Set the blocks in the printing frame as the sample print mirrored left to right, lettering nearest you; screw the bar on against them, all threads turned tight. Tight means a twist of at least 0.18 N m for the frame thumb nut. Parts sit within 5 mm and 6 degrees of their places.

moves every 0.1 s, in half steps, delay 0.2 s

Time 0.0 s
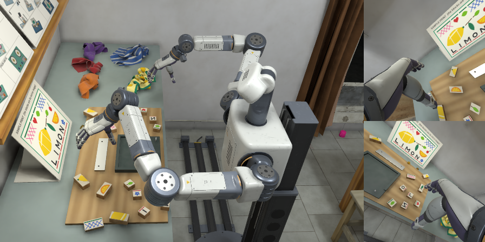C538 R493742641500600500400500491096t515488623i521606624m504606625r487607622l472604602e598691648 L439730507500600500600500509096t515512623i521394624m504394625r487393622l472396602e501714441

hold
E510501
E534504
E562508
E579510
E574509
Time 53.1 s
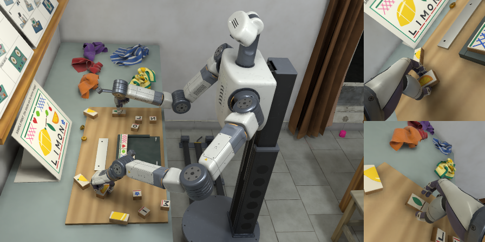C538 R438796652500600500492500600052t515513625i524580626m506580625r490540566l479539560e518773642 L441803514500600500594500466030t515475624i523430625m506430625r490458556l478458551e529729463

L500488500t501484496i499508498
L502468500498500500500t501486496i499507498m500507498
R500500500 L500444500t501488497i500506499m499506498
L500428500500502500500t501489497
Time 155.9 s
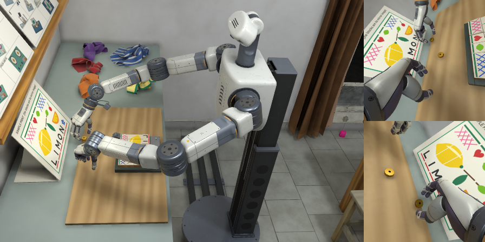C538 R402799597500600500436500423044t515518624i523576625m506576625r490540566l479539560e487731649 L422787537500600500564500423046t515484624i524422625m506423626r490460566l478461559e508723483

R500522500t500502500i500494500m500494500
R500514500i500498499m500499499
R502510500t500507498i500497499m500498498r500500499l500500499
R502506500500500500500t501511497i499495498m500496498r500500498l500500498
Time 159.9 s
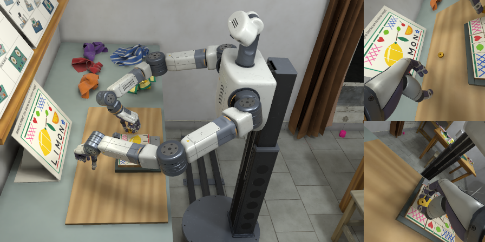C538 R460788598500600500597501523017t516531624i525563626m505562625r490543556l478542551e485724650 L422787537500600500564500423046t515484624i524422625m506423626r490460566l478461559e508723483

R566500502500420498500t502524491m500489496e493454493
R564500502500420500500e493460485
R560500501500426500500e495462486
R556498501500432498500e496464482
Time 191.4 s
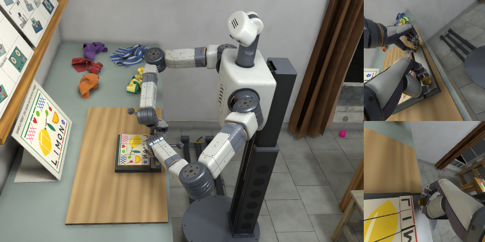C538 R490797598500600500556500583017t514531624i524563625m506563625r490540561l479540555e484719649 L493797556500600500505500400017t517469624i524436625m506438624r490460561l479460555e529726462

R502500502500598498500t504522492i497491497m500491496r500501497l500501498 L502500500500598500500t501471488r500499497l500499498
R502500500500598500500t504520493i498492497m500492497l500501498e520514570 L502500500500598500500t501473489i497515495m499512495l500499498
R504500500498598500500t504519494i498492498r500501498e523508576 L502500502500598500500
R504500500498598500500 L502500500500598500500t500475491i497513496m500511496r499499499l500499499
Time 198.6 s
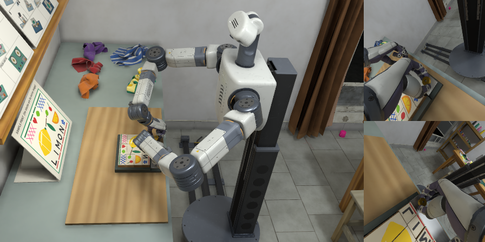C538 R490797598500600500589500545017t514531624i523563625m505563624r490540560l479540554e485720655 L493797556500600500456500410016t516469624i524437625m507438625r490460560l479460554e521725468

R502500502498598500500t503524491r500501498l500501498e529508581 L500500500500598500500t500482494i498510497m499509497r500499498l500499498e445498574
R502500502498598500500t503523492i499490497m500490496r500501498 L500500500498598500500t500484495i498508498m500508497r500499498
R502500502500600500500t504522492i498491497m499491496l500501499 L500500500498598500500t500485495i498509497
R502500502500600500500t504520493r499501499e541496582 L500502500498596500500r499499499l500499499e458482573
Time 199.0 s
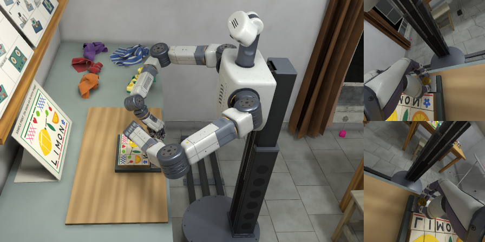C538 R490797599500600500597500477017t514531624i524563625m506563625r490541557l478541552e489722670 L493797556500600501408500461017t515469624i524437625m506438625r490459557l479459552e509725482

R502500502500598500500i498492497r499502499 L500502500500596500500t501483495m500509496r499499499e460472571
R502500500498598500500t504521493i498491497 L500500500500598500500t501480493i498511496m499510495
R502500500498596500500t503523492i498489496m500490496 L500500500500594500500t501478492i498512496m499511495
R502500500498588500500t503525491i498488496m500489496 L498500500500586500500t502477492r500499500e482482545
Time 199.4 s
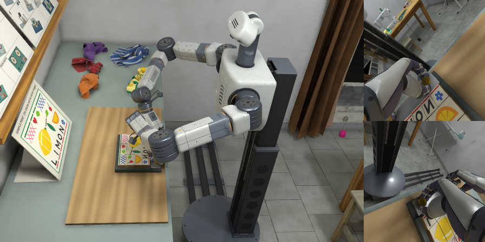C538 R490797599500600501559501419017t515531624i524564625m505563624r490543556l478542551e497721686 L493797556500600500405500530017t515470624i524437625m506438625r490458556l478458551e500722497

R502500500500580500500t503526490i498487496e539510542 L500500500500580500500t502476491i498512496m500512495
R502500498500578500500m500488495e549548536 L500500500500578502500t502475491i498513496
R502500498500578502500e559578531 L500500500500576502500
R500500500500564502500t504525490m500489495e550568520 L498500500498562500500
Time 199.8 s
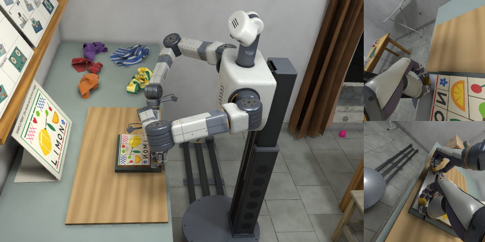C538 R490797599501600501501501400017t514531624i523564625m505563624r490543556l478542551e505720696 L493797556500600500440500580017t515470624i524437625m505438625r490457556l478458551e496718506

R498500500500544502500 L498500500498540500500t502477491i498512496
R498500500500522500500t504524491i498488496 L498500500500520500500t502478492i498511496m500511495
R498500500500510500500 Lt502480493i498510497m500510496
Lt502481494
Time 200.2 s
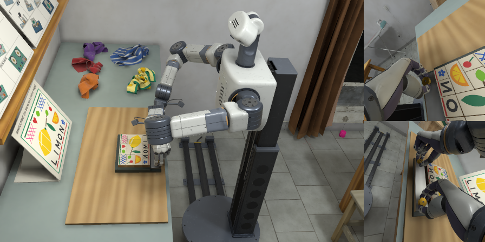C538 R490797599500600500462500407017t515532624i523564625m505563624r490543556l478542551e515733701 L493797556500600500475500597017t514470624i524437625m506438625r490457556l478458551e495715510

L498500500500500500500m500509496
Rt502522491m500491496 Lt501483494i498509497
R500500500500498500500t501511497i499494499m500495499 L498500500500498500500t501492498i499504499m500504499
R500500500500496500500t500499500i500501500m500501500 L498500500500496500500t501500500i500499500m500500501
R500498500500496500500t500498500i500502500m500502500 Lt500502500i500498500m500498500
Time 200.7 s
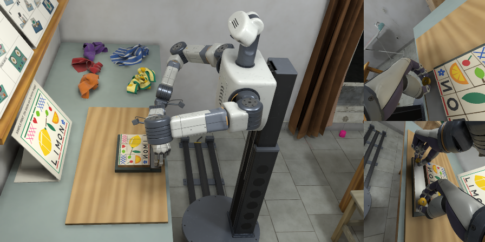C538 R490797599500600500460500408017t515531624i523564625m505563624r490543556l478542551e515734701 L493797556500600500477500597017t514470624i524437625m506438625r490457556l478458551e495714510

R500496500t500497500i500503500m500503500 L500498502t500503500i500496500m500496500
R500494500500486500500 L498494502500486500500m500497499
R500494500500466500500 L500492500500466500500
R498496500500446500500t500498500i500499500r500499502l500499501 L500494498500444500500
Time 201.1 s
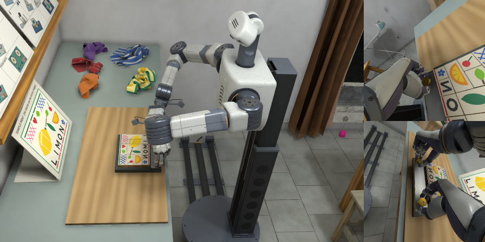C538 R490796599500600500462500407022t515528624i523566625m505565625r490543556l478542551e515733701 L493797556500600500475500597022t514472624i524435625m506435626r490457556l478458551e495715510

R498498500500430500500i500499500m501500500l500500503e462460481 L500498498500430500500m500499500r500501501l500501501e508514479
R498498500500422500500 L498500500500422500500t501500500r500500503
R498498500500414500500r500500502l500500502 L498500500500416500500r500501504l501502505
R500500498500410498500 L500502500502410500500m501500500r500503504l501501503e518518455
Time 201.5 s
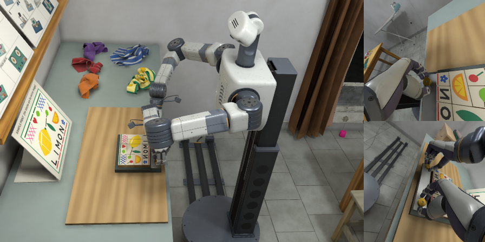C538 R490796599500600500496500400025t515527624i523567625m505567625r490542557l478541552e510727699 L493796556500600500443500582026t514473624i524433625m506433625r490457556l478458551e496717507

R500500498498402498500r500500502 L500502498502404500500r500502506l501502506
R500500498498396500500l501499501 L500500498500398500500
R500498498500394500500 L500500498500394500500r500500504l500501504e534512429
R500498498500390500500r500499501 L500500498500392500500
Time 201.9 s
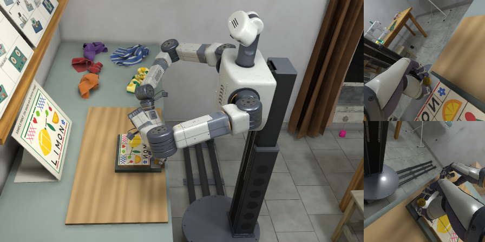C538 R490796599500600500557500418026t515526624i523567626m506567625r490542559l478541554e502727689 L493796556500600500405500531026t515473624i524433625m506432625r490460562l479460555e499720499

R500500498500392500500e454492410 L500500498502394500500e549504418
R500502498500392500500r500499501l500499501 L502500498502392500500r500500501
R500500500502390502500i500501500m500501500r500499503l500500502e462474408 L502498498500392502500
R500500500502392502500 L502500498500394502500
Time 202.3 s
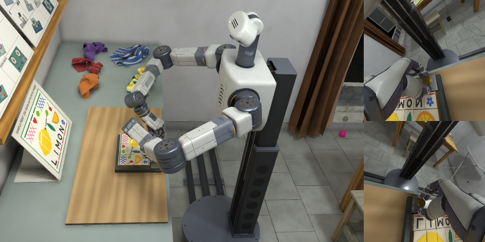C538 R490795599501600499598499481026t515526624i523567625m506567625r490541561l478541555e492727673 L493796556500600499410500456026t515473624i524432625m507432625r490460565l478461559e508723483

R500500500500396502500l501500502e478476430 L502500500502398502500e558486435
R500502500500406500500r500500502 L502500500502406500500
R500502500500412500500r500500502e485464446 L502500500500412500500
R500504500500418500500r500500502l500500501e486456451 L504504502500418500500e539504469
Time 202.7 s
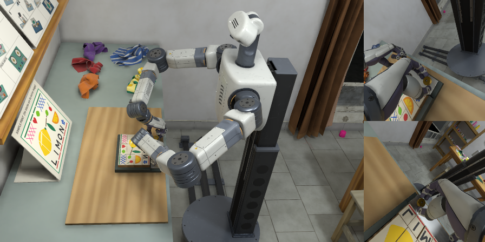C538 R490795598500600499584500554026t515526624i523568625m506567625r490540563l478540557e486723656 L493796556500600499466499406026t515473624i524432625m507432625r490460566l478461559e520722468

R500504500500422502500l500499501 L504506502500424500500e551542472
R502506500500428500500 L504506502502428500500e558570481
R502506500502442500500 L500504500500440502500
R500506500500460500500l501500501 L498504500500458502500
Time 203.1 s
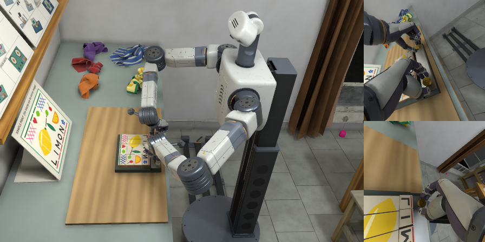C538 R490796598500600499538500593027t515526624i523568625m506567625r490540565l478540559e483716647 L494797556501600500524499403026t515473624i524432625m507432625r490460566l478461559e529723461

R500502500500480500500 L496502500500478502500
L498502500500492500500
hold
hold
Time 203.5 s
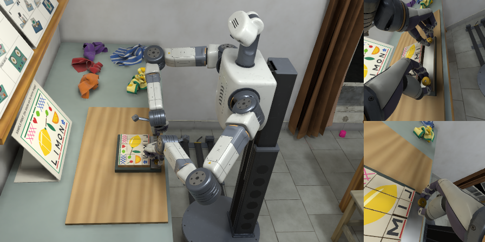C538 R490797598501600500507500600027t515526624i523568625m506567625r490540566l479539560e483714644 L493797556500600500554500416026t515473624i524432625m507433625r490460566l478461559e535731460

hold
Rt500503500i501496500m500497500 Lt500498500i500504500m500503500
R498502502t500505500i501495500m500496500 L498500502t500496500i500505500m500505500
R498502502500502500500i500495500 L498500502500502500500i500505500m500505500
R500500500500508500500t500501500i500499500m500501501 L500500500500508500500t501495499i500503499m500502499
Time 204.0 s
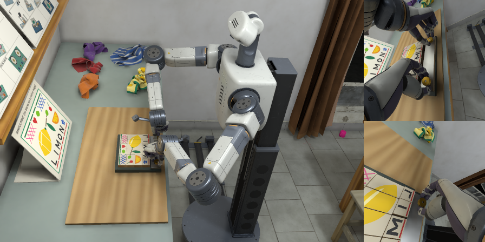C538 R490797598500600500507500600026t515526624i523567625m506567625r490540566l479539560e483714644 L493797556500600500554500416025t515473624i524433625m507433625r490460566l478461559e535732460

R500500500500530500500t502515496i499494498m500495498r500500499l500500499 L500500500500530500500t502480494i499509497m499508496r500500498l501499498e488486503
R500500500500554500500t503528489i498487495m499488494r500500497l500500497 L500500500500554500500t504467487i498516494m499514493r500500497
R500500502500568500500 L500500502500568500500t504465484i497518493m499516492l501499497
R500500502500574500500t504523492m500488496r500500497l501500497e506518529 L500498502500574500500t504465484i497520493m499517493r500500497
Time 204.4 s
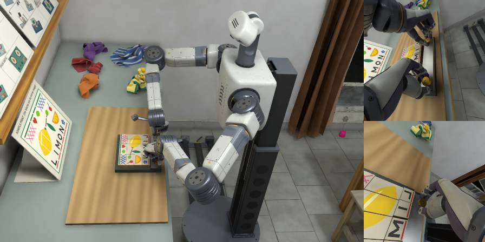C538 R490797598500600500516500599021t515529624i524564626m506565625r490540566l479539560e483715645 L493797556500600500546500411019t515471624i524436625m506437625r490460566l478461559e534730460

R502500502500582500500t505526490i497486495m500487495r500500497l501501498 L500498502500582500500t503467485i496519493m499516493r500500497l500500498
R502500502500592500500t506529488i497485495m500486494l501501498e508514545 L500498502500592500500t502469486i497518493m500515494r500500497l500500498
R502500502500594500500t505529488m499487494r500500497l500500498 L502500502500596500500t501473489i497516494m501512495r500500497l500500498
R502500500500596500500l500500498 L502500502500598500500t500477491i498514495m501509496l500499498e443506557
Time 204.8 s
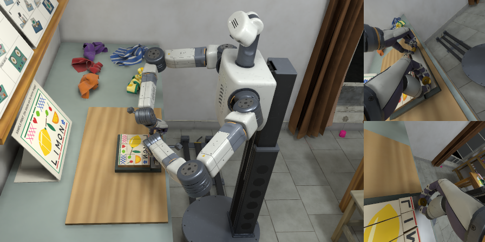C538 R490797598500600500564500577017t514531624i524562625m506563625r490540562l479540556e484719650 L493797556500600499495499400016t516468624i525437625m505439624r490460562l479460556e526725464

R502500500498598500500t505527489i498486495m500488495r500501497l500500498 L502500502500598498500t499480493i497512496m500508496r500499497l500499498
R502500500498598500500t504525491i498487496m500489496l500501498e524510574 L502500500500600500500t499483494i497510497m500507497l500499498
R502500500500598500500t504523492i498488496m500490496r500501498l500501498 L502500500500600500500t499484495m500506497r500499498l500499498
R502500500500598500500t504521492i497489496r500501498 L500500500500600500500t499484495i498509497m501506498r500499498e447492576
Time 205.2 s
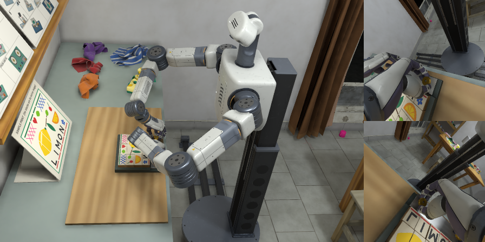C538 R490797599500600500598500518017t514531624i524562625m506563624r490540559l479540553e487722662 L493797556500600500433500426017t516469624i524437625m506438625r490460559l478459553e515727475

R502500500500596500500t504519494i497490497m500491497l500501499 L500500500498598500500t499482494i499511496m501507497
R502500500500596502500t504518494i498491497m500492497r499501499e541494578 L500500500498596502500t500479493i498512496m500508497r499499499e456478570
R500500500500598502500r499501499 L500500500500596502500t500477492i498513496m500510496r499498499e462472565
R500500500500598500500r499502499 L500500500500598500500t501476492
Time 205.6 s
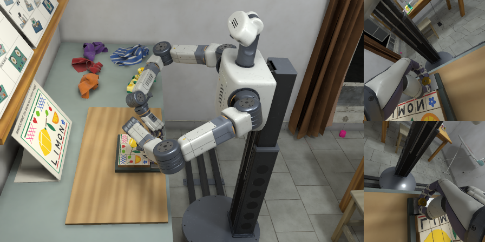C538 R490797599501600501586500450017t514530624i524563625m506563625r490541557l478541551e494724679 L493797556501600501401501488018t515470624i524437625m506438625r490458556l478458551e505726490

R500500500498594500500t503520493i498489496m500491496 L500500500498594500500t501479493i498512496m500509496
R500500500498586500500t503522493m500490496 L500500500498586500500t500482494i498511497m500508497e482482543
R502500500500580500500t504523492i497488496e541518540 L500500500500580502500t500485495i498509497m500506497
R502500500500578500500t504524492m499489496e553554537 L498500500500578500500t500486496m500506498
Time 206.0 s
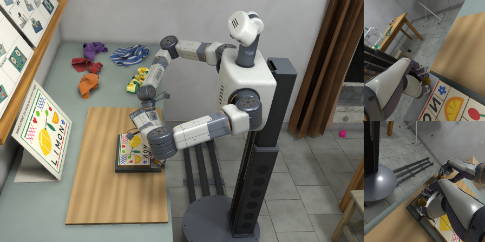C538 R490797599500600501534500406018t515530624i524563625m506563625r489543556l478542551e502721693 L493797556501600500416500555017t515470624i524437625m507438625r490457556l478458551e498722502

R500500500500578500500m499489495e562578529 L500500500500576500500
R498500500500562500500t505523492 L500498500500560500500t500485496
R498500500500540502500t505522492 L500500500500538500500t501482495i499510497m499508497
R498500500502520502500 L498500500500518500500t501485495i499509497m500507497
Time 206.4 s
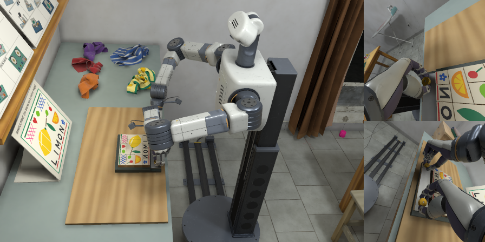C538 R490797599501600500479500402017t514531624i524563625m506564625r489543556l478542551e512730700 L493797556500600500459500591018t514470624i524437625m507437625r490457556l478458551e496718508

Rt504521492m500491496
Lt501486496m500506498
Lt501483495m500507497
Rt502518494i499490497m500492497
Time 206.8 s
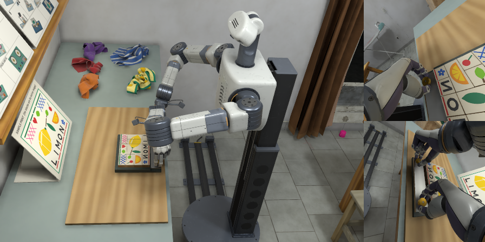C538 R490797599500600500460500408017t515531624i524563625m506563624r489543556l478542551e516734701 L494797556500600500476500597018t514470624i524437625m507437625r490457556l478458551e495716510

R498500500500498500500t501508498i499496499m500497499 Lt500493498i499504499m500503499
R498500500500496500500t500499500i500501500m500501500 L498498500500496500500t500501500i500499500m500499500
R500498500t500497500i499503500m500503500 Lt500503500i500497500m500497500
R500496502500498498500i500503500m500503500 L498496502t500503500i500497500m500497500
R500494502500482498500 L500494502500484500500
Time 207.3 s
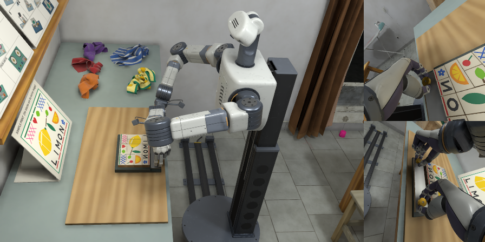C538 R490797599500600500462500408020t515529624i524564626m506564625r489543556l478542551e515734701 L493797556500600500475500597019t514471624i524437625m506436625r490457556l478458551e495716509

R500494500500462500500t500499500i500501500 L500492500500462500500
R500496500500442500500m500499500 L500494498500440500500e505510484
R498498500500428500500 L498498498500428500500e501490488
R496498500500420500500 L500500498500420500500
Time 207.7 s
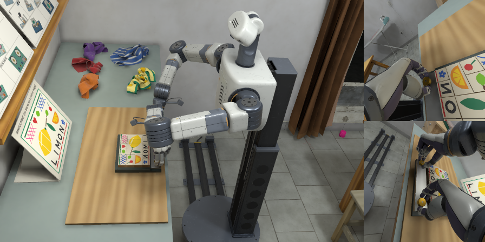C538 R490796599500600500474500403025t515527624i524567626m506567625r489543556l478542551e514731701 L493796557500600500463500593025t514474624i524434625m507433625r490457556l478458551e495717509

R498498498500412500500 L498500500500412500500i500499500m500499500r500502504l501502502e511504465
R500498498498404498500r500499501l500499501 L500500500500406500500t501500500l501502503
R502500498498396498500 L500500498500400500500r500501503l501502503
R500500498498392500500 L500502498502394500500r500500502l500501502
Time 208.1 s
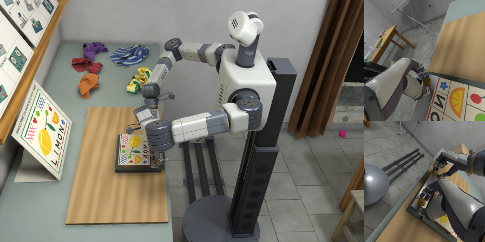C538 R489796599500600501529501404025t515527624i524568626m506566625r489543556l478542551e506727695 L493796556500600500419500558025t514474624i524433625m507433625r490457556l478459551e497717504

R500500498500392500500e447500415 L500500498502394500500r500500502l501501502
R500500498500394500500 L502500498500394500500l501501503
R500500498500392500500m500501500r500500501l501500501 L502500498500392500500i499500500r500500502l500500502
R500500500502392500500e458478410 L502500498502392500500r500500502l500500502e559500417
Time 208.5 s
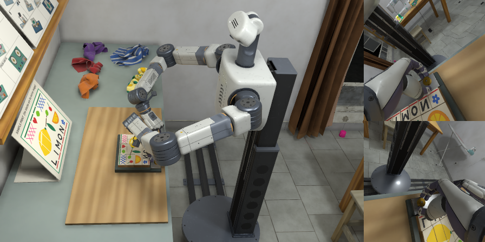C538 R490796599500600500587500450025t515527624i524567626m506566625r490542557l478541552e496729680 L493796556500600500401500487026t515474624i524433625m507432625r490459560l478461555e503721490

R500500500502392502500r500500502l501500502 L500500498502394502500r500500502l500500502
R500500500500392502500l501499504e473474423 L502500498500394502500r500500502
R502502500500400500500r500500502 L504500500500402500500r500500502l501500502
R500500500500408500500t500499500m500501500r500500502l500499504e483470442 L502498500500410502500
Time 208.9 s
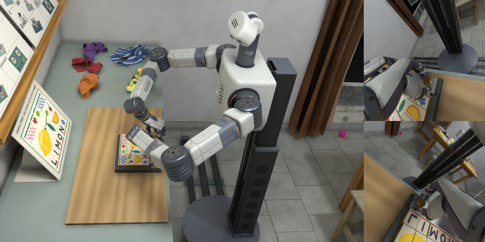C538 R489795598500600500597500526025t515527624i524567626m506567625r490542558l478541553e488725662 L493796556500600499439500421026t515474624i523432625m507432625r490459563l478461558e515722474

R500502500500416500500r500497504l500499503e484460450 L502502500500416502500
R500504500500420502500r500498504 L502502502502420500500r500501501e541510469
R502506500500424502500e493474465 L504506502502422500500e554554475
R502506498502434500500r500500502l501500501 L502506502502430500500e552566484
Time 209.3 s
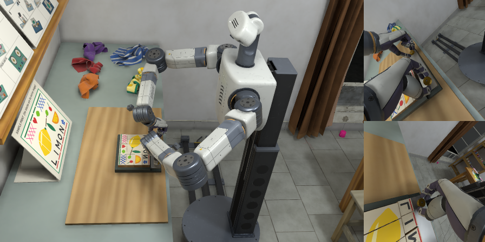C538 R490796598501600499559500581026t515526624i524567626m506567625r490541561l478539558e484719650 L493796556500600499501499400026t515474624i523432625m507432625r490459565l479462559e524719464

R500504498502446500500r500500502 L500504500500444502500
R500504500500464500500 L498504500500464502500
L498502500500484500500
L498500500
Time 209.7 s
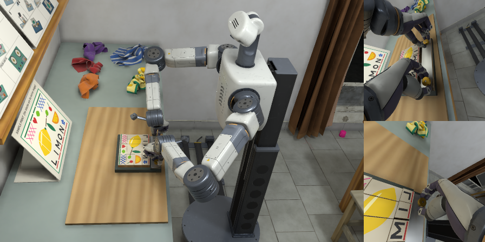C538 R490797598500600500514500599027t515526624i524567626m506568625r490540565l479539559e483715644 L494797556500600500548500412026t515474624i523433625m507432625r490460566l479461560e534729460

hold
R500500500i500498500 Li500501500m500501500
Rt500504501i500494500m500496501 Lt500496500i500505500m500505500
R500500502 L500502502
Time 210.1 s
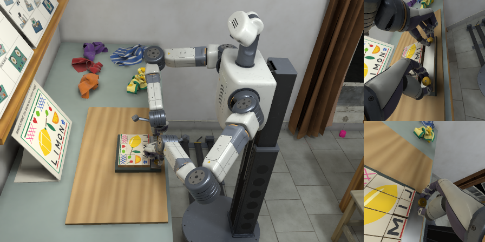C538 R490797598500600500507500600027t515526624i524567626m506568625r490540566l479539559e483715644 L493797556500600500554500416026t515474624i523433625m507432625r490460566l479461560e534730460

Rt500504500m500495500 L500500502500502500500i500505500m500505500
R500500500500504500500t500506498i499496498m500497498 L500500500500504500500t501494499i500504499m500503499
R500500500500524500500t501517495i499492497m500494497r500501498l500500498 L500502500500522500500t503478493i499510497m499509496r500500498l500499498
R500500500500550500500t502519494i499490497m500493497r500500497 L500502500498550500500t504466485i498516493m499515492r500500497l501500497
